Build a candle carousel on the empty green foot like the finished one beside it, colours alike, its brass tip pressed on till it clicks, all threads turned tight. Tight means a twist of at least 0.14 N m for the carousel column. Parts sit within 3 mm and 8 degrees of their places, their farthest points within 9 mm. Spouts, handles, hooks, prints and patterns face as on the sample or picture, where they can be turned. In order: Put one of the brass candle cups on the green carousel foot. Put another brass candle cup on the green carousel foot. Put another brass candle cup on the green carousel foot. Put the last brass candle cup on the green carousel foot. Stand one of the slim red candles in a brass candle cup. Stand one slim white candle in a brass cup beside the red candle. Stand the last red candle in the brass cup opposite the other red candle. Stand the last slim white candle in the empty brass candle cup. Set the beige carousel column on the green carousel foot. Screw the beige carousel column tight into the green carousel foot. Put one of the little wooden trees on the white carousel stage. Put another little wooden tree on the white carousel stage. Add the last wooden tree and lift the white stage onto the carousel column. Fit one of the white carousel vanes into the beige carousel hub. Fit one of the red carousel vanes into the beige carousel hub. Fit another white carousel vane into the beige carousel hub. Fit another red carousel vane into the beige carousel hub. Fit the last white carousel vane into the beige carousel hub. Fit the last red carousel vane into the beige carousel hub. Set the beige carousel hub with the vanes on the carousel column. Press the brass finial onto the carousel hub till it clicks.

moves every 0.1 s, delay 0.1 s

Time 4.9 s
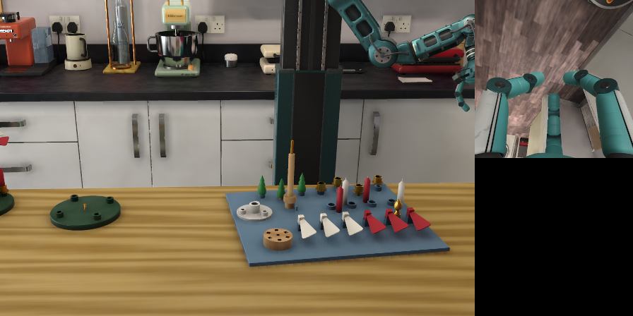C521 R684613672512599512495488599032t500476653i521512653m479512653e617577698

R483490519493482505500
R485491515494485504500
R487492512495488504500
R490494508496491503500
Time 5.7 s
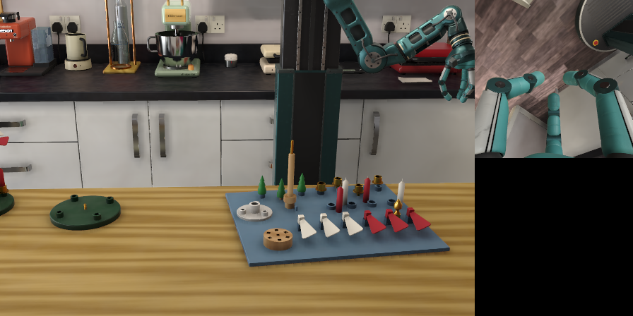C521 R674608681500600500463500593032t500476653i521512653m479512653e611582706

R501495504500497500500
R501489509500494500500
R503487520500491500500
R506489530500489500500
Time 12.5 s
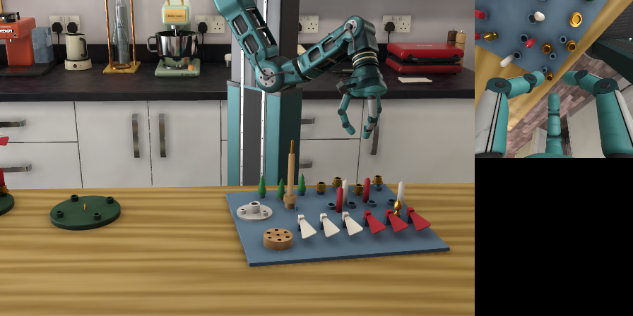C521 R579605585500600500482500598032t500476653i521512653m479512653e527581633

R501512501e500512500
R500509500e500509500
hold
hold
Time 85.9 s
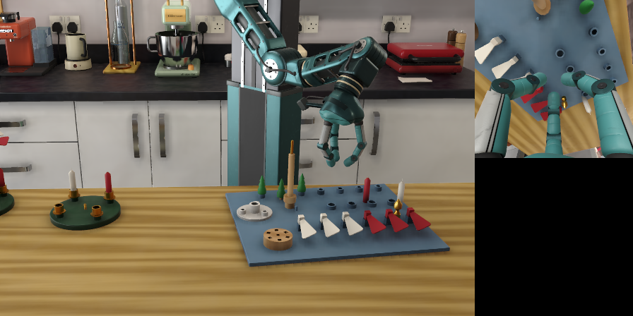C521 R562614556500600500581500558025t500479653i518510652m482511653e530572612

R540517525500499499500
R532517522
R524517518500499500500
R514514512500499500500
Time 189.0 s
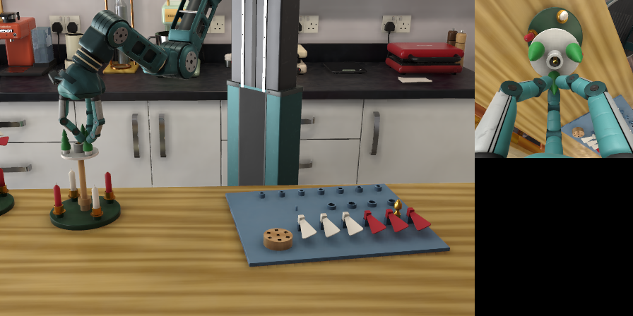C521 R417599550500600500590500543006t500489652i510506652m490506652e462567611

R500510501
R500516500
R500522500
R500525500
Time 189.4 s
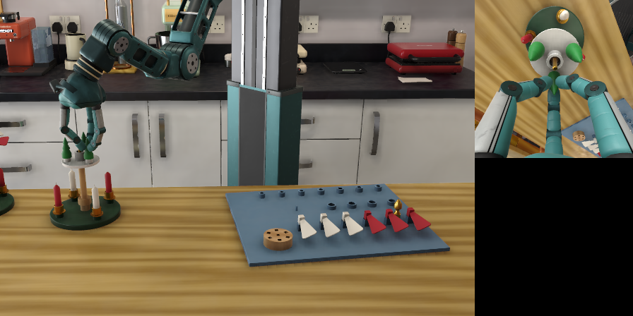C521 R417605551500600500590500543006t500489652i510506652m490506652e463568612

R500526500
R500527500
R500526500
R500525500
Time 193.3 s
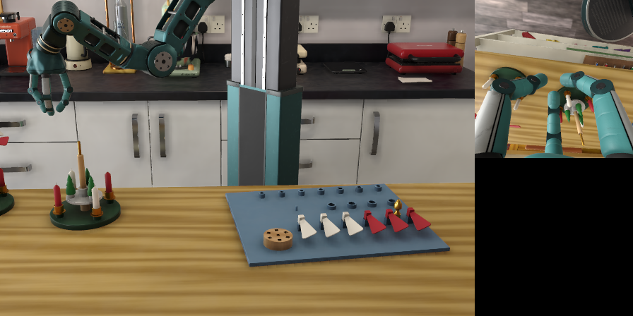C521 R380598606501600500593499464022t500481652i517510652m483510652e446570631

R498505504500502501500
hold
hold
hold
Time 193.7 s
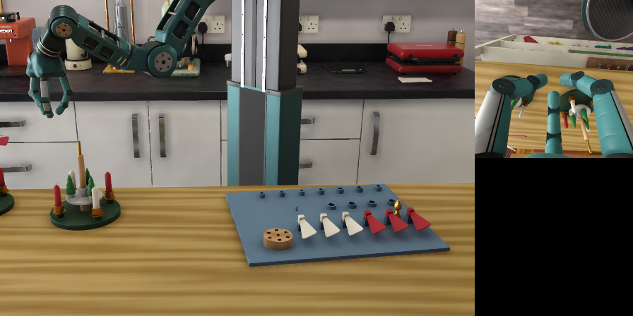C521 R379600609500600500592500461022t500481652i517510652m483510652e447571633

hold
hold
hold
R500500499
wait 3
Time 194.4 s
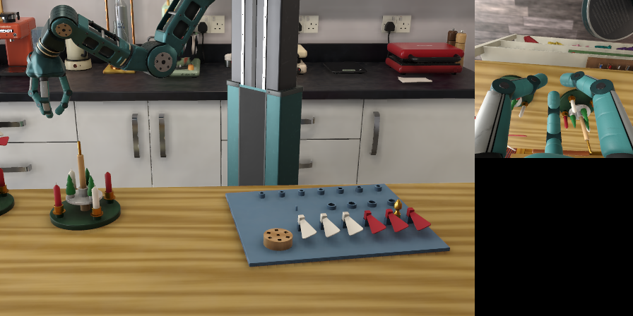C521 R379600609500600500592500461022t500481652i517510652m483510652e447571633

B497500504
B487500514
R500499501 B474499529
R503497502 B461498543
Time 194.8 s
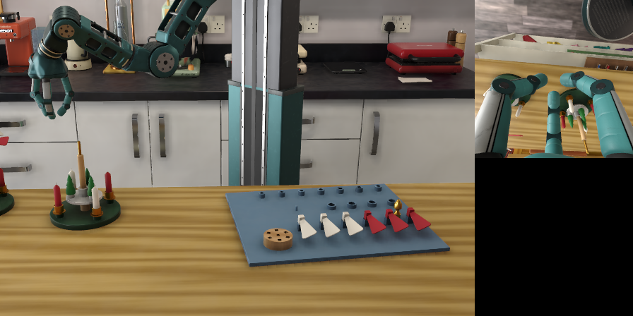C521 R382601607500600500593500463022t500481652i517510652m483510652e449571633

B450498554
R505497503 B442497560
B438496566
R500500500 B438496568
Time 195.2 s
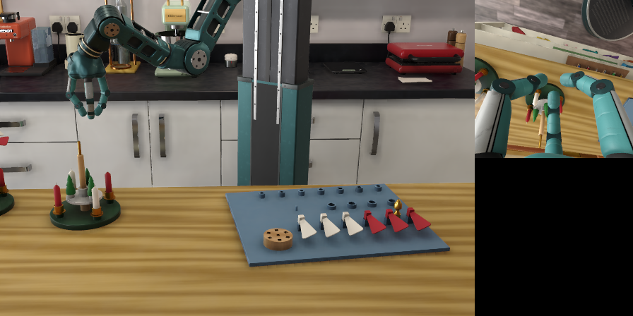C521 R410600606500600500598500479022t500481652i517510652m483510652e468571641

B441497564
B446497557
B455498549
R498501500 B466498537
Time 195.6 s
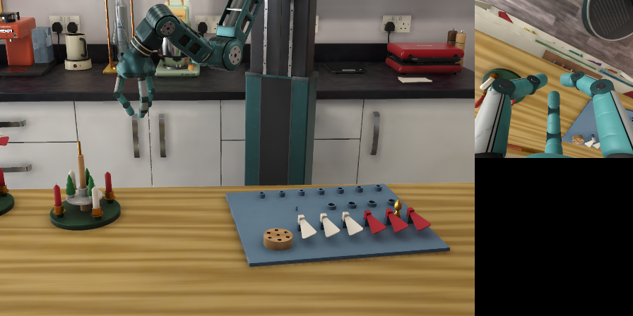C521 R440600609500600500600500498022t500481652i517510652m483510652e491571655

B480499522
B493499508
R496503496 B504500507
R497503496 B510500518
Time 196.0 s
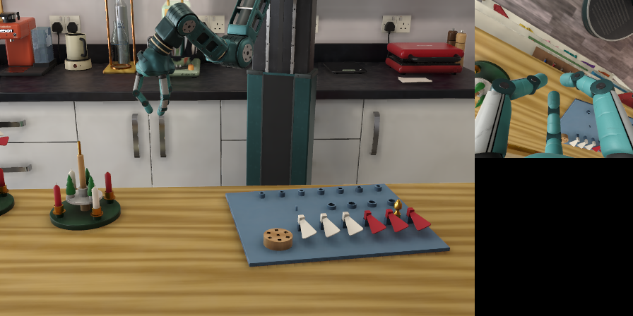C521 R448600612500600499600501503022t500481652i517510652m483510652e499571662

B514500533
R502499499 B519500546
R503499500 B523501556
R502500499 B527501565
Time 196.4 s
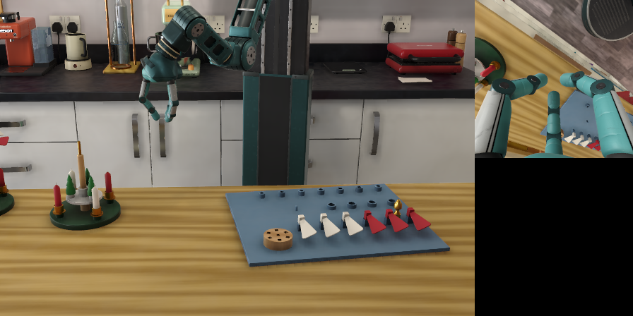C521 R457600597500600500599500513022t500481652i517510652m483510652e502571654

B530502571
R500501498 B532502576
B534502579
B535503581
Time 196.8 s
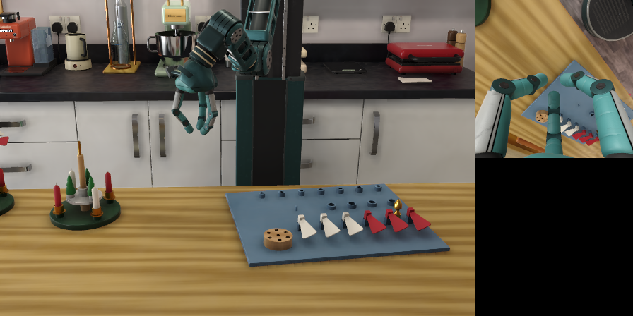C521 R481600571500600500594500534022t500481652i517510652m483510652e513571637

B535503581
B533503578
B531502572
B529502566
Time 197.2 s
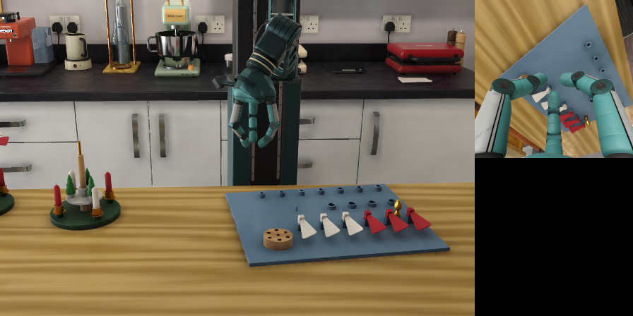C521 R514600549500600500584500555022t500481652i517510652m483510652e530571620

B526502558
B521502549
B516501536
B512501524
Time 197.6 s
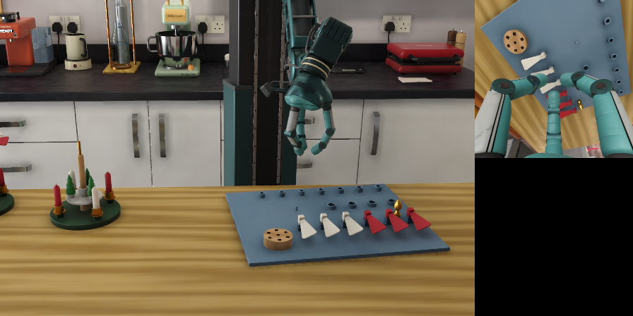C521 R540600538500600500573500568022t500481652i517510652m483510652e545571610

R498499502 B506501513
R497499501
hold
hold
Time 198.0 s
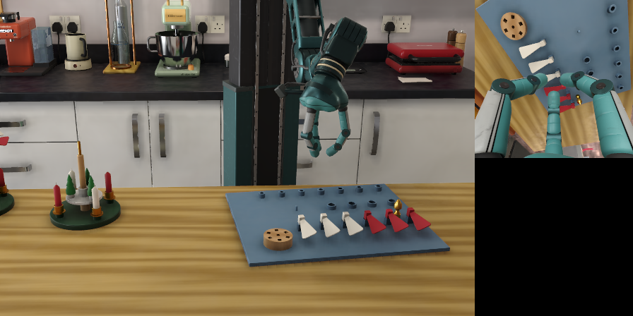C521 R546600536500600500571500570022t500481652i517510652m483510652e549571608

hold
hold
B500500500
R500504500e500504500
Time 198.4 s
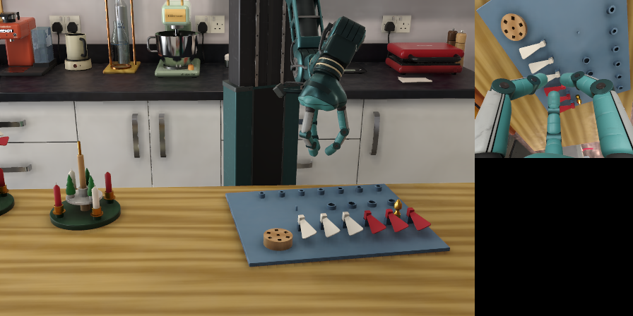C521 R545600537500600500571500570022t500481652i517510652m483510652e549571608

R499510501e500511500
R499518501e500518500
R500523500e500521501
R501527499e500522502
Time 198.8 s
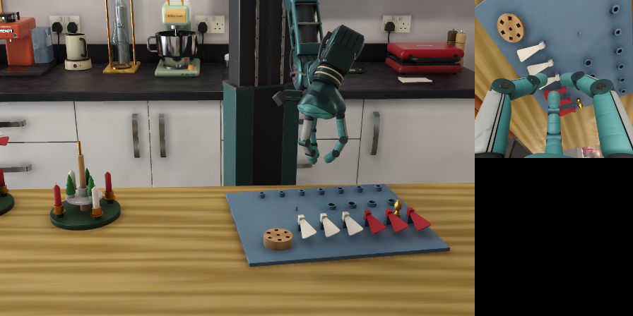C521 R545606537500600500571500570022t500481652i517510652m483510652e549575608

R501524499e500521501
R500520500e500521500
R500519500e500521500
R500520501e500521500
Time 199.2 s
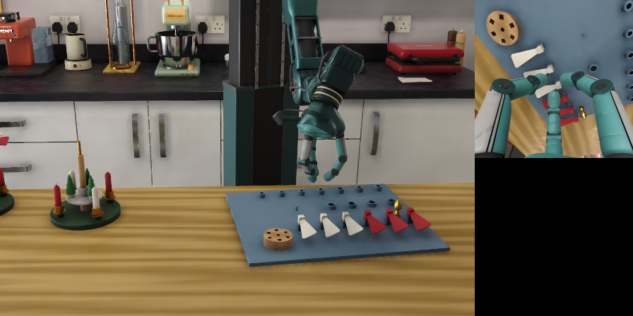C521 R545616537500600500571500570022t500481652i517510652m483510652e549584609

R500521500e500521500
R500521500e500521500
R500520500e500521500
R500518500e500520499
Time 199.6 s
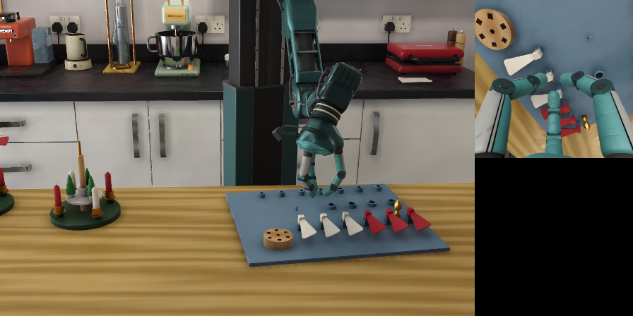C521 R545625537500600500571500570022t500481652i517510652m483510652e549593609

R500514500e500519498
R500507500e500512498
hold
hold
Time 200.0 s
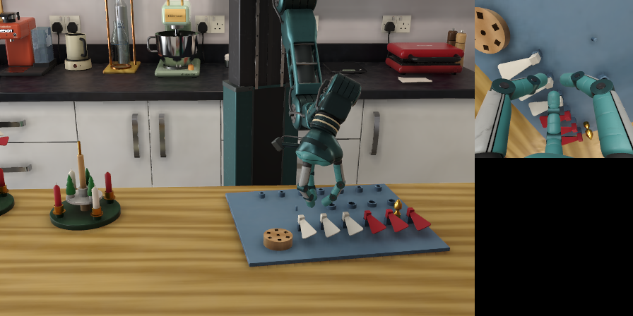C521 R545630537500600500571500570022t500481652i517510652m483510652e549601608

hold
hold
R496496497500502500500
R491492494500504500500
R484493489500506500500
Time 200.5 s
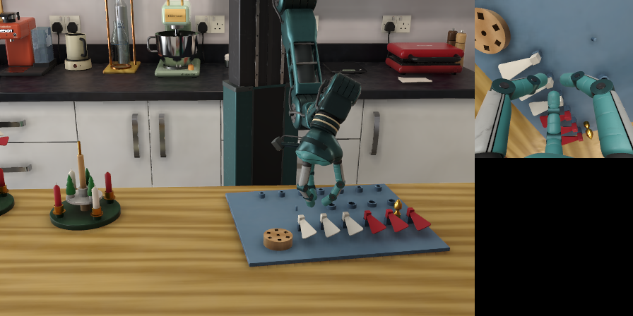C521 R545629536500600500572500569022t500481652i517510652m483510652e549600608

R480498486500506500500
R484503489500505500500
R490505493500504500500
R496503497
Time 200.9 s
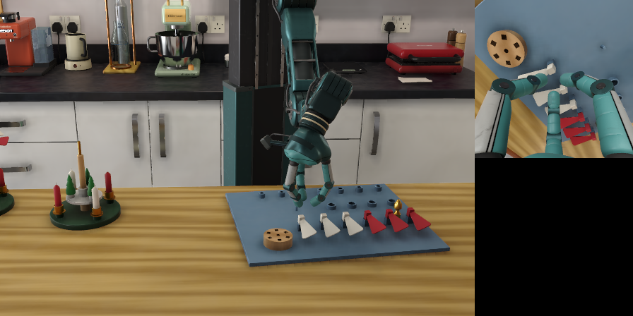C521 R538628531500600500577500563022t500481652i517510652m483510652e546597603

R499501499
R500500500
hold
hold
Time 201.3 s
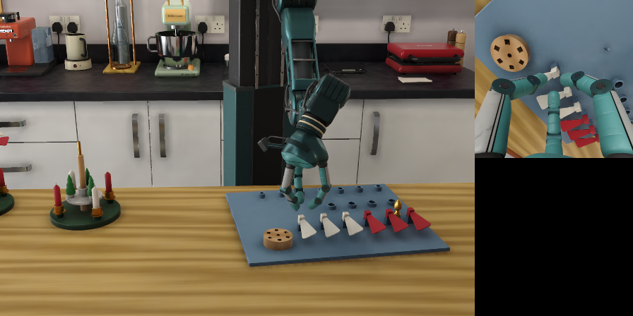C521 R537629531500600500578500562022t500481652i517510652m483510652e546597602

R500503500502500501500
R501507499504500502500
R501512499505500502500
R501516499505501502500
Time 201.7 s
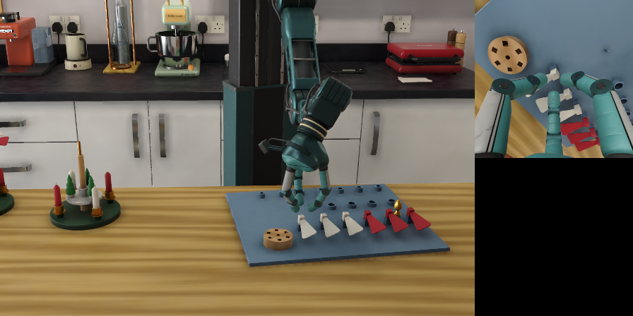C521 R537631531498600504578499562022t500481652i517510652m483510652e546596601

R500515499
R500512500
R500507501
hold
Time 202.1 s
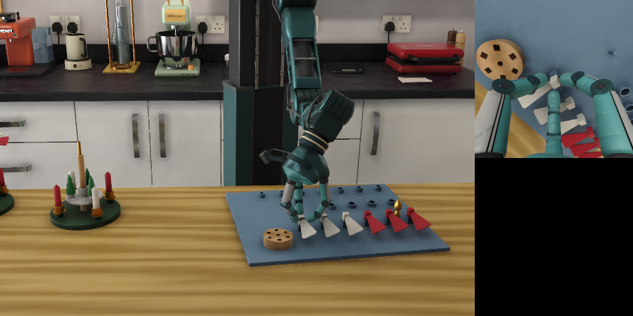C521 R537637531497600508579498561022t500481652i517510652m483510652e547595601

hold
R500501500t500504500i496498500m504498500
R500502500
Rt500504500i496498500m504498500
Rt500504500i496498500m504498500
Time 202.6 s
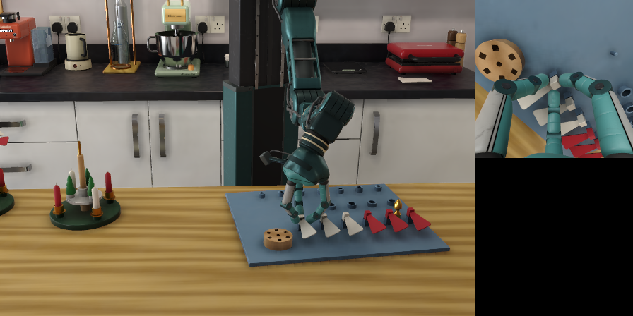C521 R537637530497600507579498561017t500484652i514508652m486508652e547596601

Rt500504500i500500499m504498500
Rt500502499i496498498m504498498
Rt500506496i490494494m510494494
R500499500t500510494i485491491m514492490
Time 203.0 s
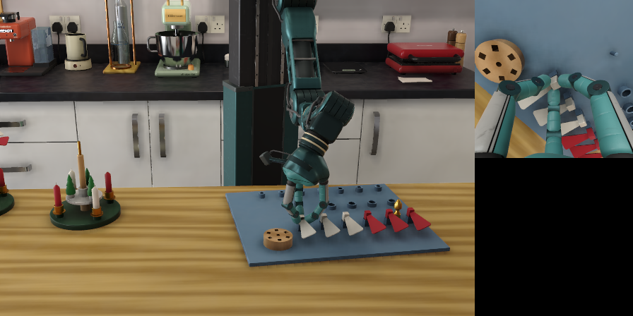C521 R537637531497600507579498561013t500486653i513508652m488507653e547596601

R500492500i486492492m513492492
R499484498
R494478490499501499500
R487476480498502499500
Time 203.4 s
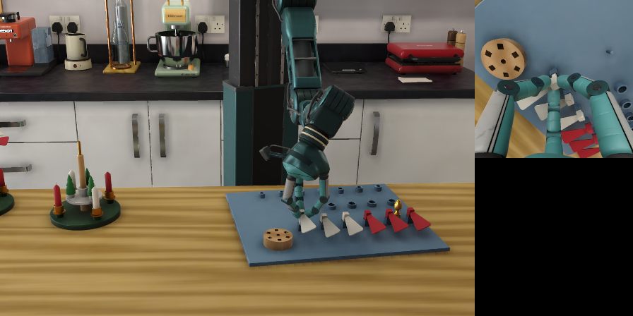C521 R536633530497600507579498561010t500487651i512507651m489506652e547595600

R480481471497502499500
R476488465496502499500
R478493468497502499500t500510495i486492492m513492492
R483497475497502499500t500512494i484491491m515491491
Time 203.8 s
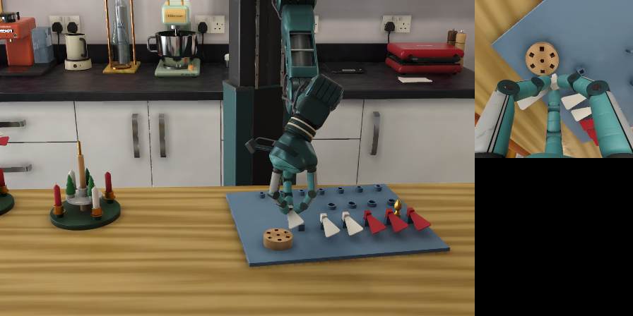C521 R528626517499600503581499559010t500487651i512507651m489506652e543586591

R489501483t500513493i483490489m517490489
R494504490498501500500t500514492i482489488m518490488
R497503495t500509495i488492493m512493492
Rm512493493
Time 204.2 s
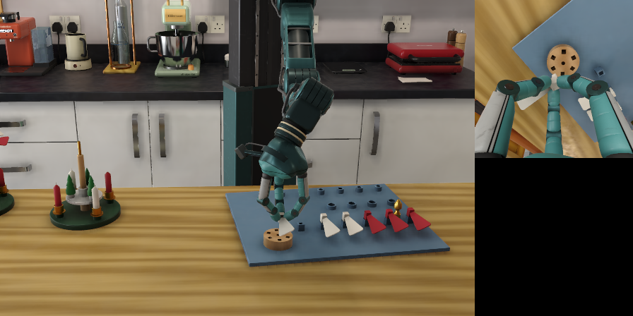C521 R523627511500600501582500557010t500487651i512507651m489506652e540579586

hold
hold
R500508500
R500515500501500500500
R500515500
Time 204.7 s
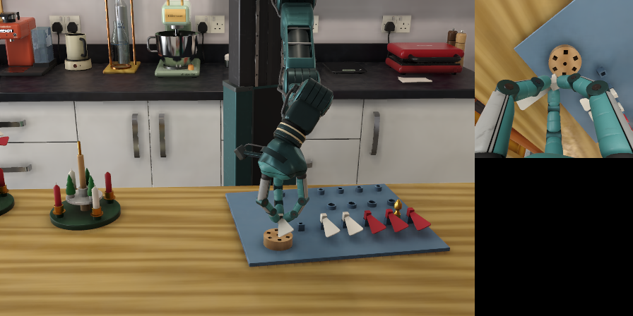C521 R523627510500600500582500557010t500487651i512507651m489507652e540579586

R500511500
R500509500
R500508501
R500508501
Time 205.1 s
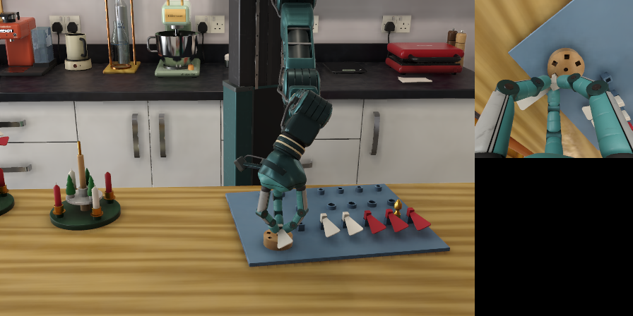C521 R523633510500600501582499557010t500487651i512507651m489507652e540579586

R500509501
R500510501t500511495i486491492m514491491
R500511501501500500500t500513494i484490491m516490490
R500512502t500514493i483489489m518489488
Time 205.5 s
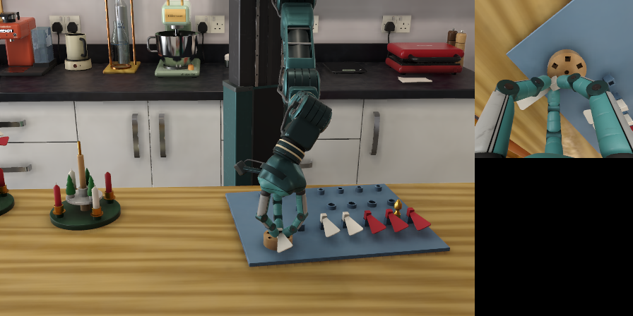C521 R523636510500600500582500557010t500487651i512507651m489506651e540579586

R500512502i483489490
Ri483489490
R500508502i483489490
R500504500
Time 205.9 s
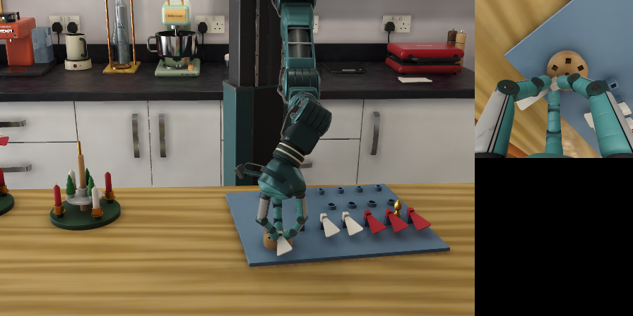C521 R523637510500600500582500557009t500487651i511506651m489506651e540579586

R500500500
R500500500
R500500500
Rt500512494i485490491m516490491
